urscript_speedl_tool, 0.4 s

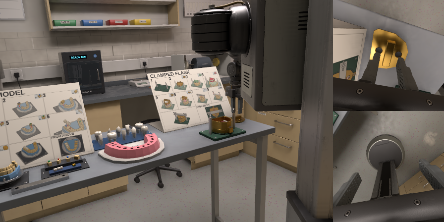R 510 40 854, 0 100 0, 100 0 -10, 110. L 334 326 1232, 0 100 0, 52 0 -85, 32. Base. Camera 380, -1 24 97, 100 6 0

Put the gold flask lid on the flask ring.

speedl(in_tool([0.000, 0.000, 0.000, 0.00, 0.00, 0.00]), a=5) # right
rq_move(0) # right
speedl(in_tool([0.002, 0.001, 0.004, 0.00, 0.00, 0.00]), a=5) # left
rq_move(182) # left
set_base([0.000, 0.000, 0.000])
